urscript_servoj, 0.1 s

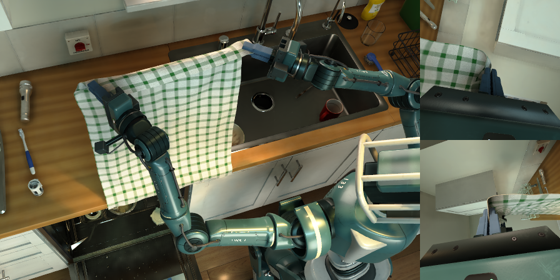R joints 133 -9 -83 63 64 -31 -30, 456 281 1461, 60 79 5, 3 4 -100, 2. L joints 121 77 -60 73 59 -64 96, 454 669 1437, 91 42 -6, 6 2 100, 2. Torso joints 366. Camera -150 671 2241, 43 -24 -87, -33 -94 9
servoj([2.3195, -0.1571, -1.4406, 1.0938, 1.1156, -0.5438, -0.5271]) # right
rq_move(250) # right
servoj([2.1197, 1.3512, -1.0452, 1.2665, 1.0309, -1.1123, 1.6816]) # left
rq_move(250) # left
set_torso([0.366])

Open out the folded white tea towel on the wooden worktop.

servoj([2.3205, -0.1559, -1.4404, 1.0960, 1.1149, -0.5441, -0.5270]) # right
rq_move(255) # right
servoj([2.1203, 1.3513, -1.0447, 1.2674, 1.0302, -1.1130, 1.6827]) # left
rq_move(255) # left
